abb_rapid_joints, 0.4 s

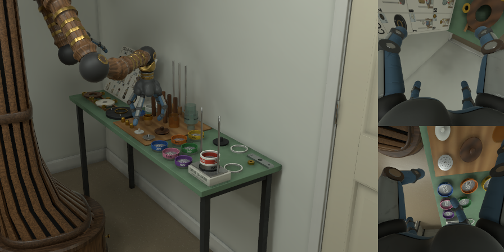R joints 79 50 -118 116 43 -88 89, 476 -273 145, 0 0 -100, 75 -67 0, 99, tips 0 -66 179, 146 0 157, 0 53 179, -146 0 158. L joints -64 31 132 132 -5 -79 -9, 396 581 246, 39 42 -82, -23 -82 -53, 195, tips 0 110 179, 110 0 179, 0 -110 179, -110 0 179. Torso joints 532. Base. Camera -199 -2291 951, 37 85 -37, 92 -40 0
T_ROB_R: MoveAbsJ [79.4,49.9,-117.8,115.7,42.6,-87.7,89.5], vmax, fine, tool0;
T_ROB_R: g_MoveTo 99.0;
T_ROB_R: Set_thumb [0.0,-65.8,179.2];
T_ROB_R: Set_index [146.1,0.0,157.5];
T_ROB_R: Set_middle [0.0,52.9,179.3];
T_ROB_R: Set_ring [-146.1,0.0,157.5];
T_ROB_L: MoveAbsJ [-63.5,31.3,131.6,132.0,-5.3,-78.8,-9.3], vmax, fine, tool0;
T_ROB_L: g_MoveTo 195.4;
T_ROB_L: Set_thumb [0.0,109.7,178.8];
T_ROB_L: Set_index [109.8,0.0,178.8];
T_ROB_L: Set_middle [0.0,-109.8,178.8];
T_ROB_L: Set_ring [-109.8,0.0,178.8];
Set_torso [532.3];
Set_base [0.0,0.0,0.0];

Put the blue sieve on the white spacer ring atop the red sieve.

T_ROB_R: MoveAbsJ [82.1,48.5,-118.6,112.7,41.0,-85.7,92.9], vmax, fine, tool0;
T_ROB_R: g_MoveTo 60.4;
T_ROB_R: Set_thumb [0.0,-44.5,176.8];
T_ROB_R: Set_index [145.4,0.0,157.5];
T_ROB_R: Set_middle [0.0,33.0,164.0];
T_ROB_R: Set_ring [-146.4,0.0,157.7];
